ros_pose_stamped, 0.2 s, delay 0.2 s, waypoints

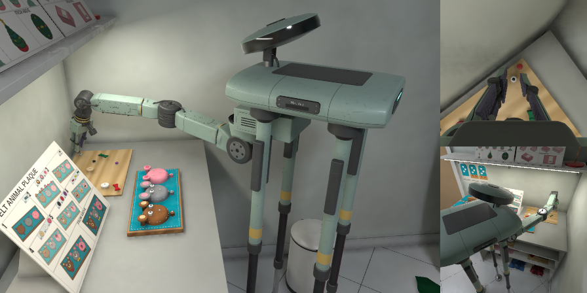R 1002 143 62, 37 1 -93, 1 -100 0, 25. Base. Camera -307 1060 752, 47 -77 -43, -85 -52 1
pose: {position: {x: 1.0020, y: 0.1426, z: 0.0620}, orientation: {x: -0.982, y: -0.003, z: -0.189, w: 0.002}}
gripper: {position: 0.0249}
base: {forward: 0.0000, left: 0.0000, turn_left: 0.000}

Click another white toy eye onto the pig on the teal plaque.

pose: {position: {x: 1.0019, y: 0.1430, z: 0.0519}, orientation: {x: -0.982, y: -0.003, z: -0.189, w: 0.002}}
base: {forward: -0.0003, left: 0.0000, turn_left: 0.000}
